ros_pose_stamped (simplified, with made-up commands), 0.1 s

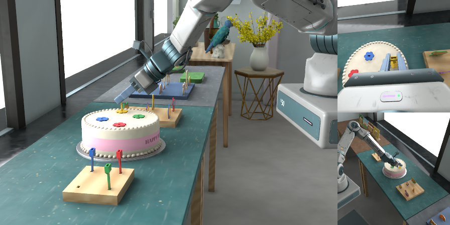R 643 -130 126, 74 -18 -65, -24 -97 0, 18. Camera 595 1168 429, -7 -96 -26, -100 7 0
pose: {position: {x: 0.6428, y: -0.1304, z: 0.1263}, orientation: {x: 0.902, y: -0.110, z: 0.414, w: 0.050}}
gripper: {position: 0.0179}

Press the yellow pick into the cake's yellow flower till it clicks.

pose: {position: {x: 0.6428, y: -0.1293, z: 0.1288}, orientation: {x: 0.903, y: -0.110, z: 0.412, w: 0.049}}
gripper: {position: 0.0000}
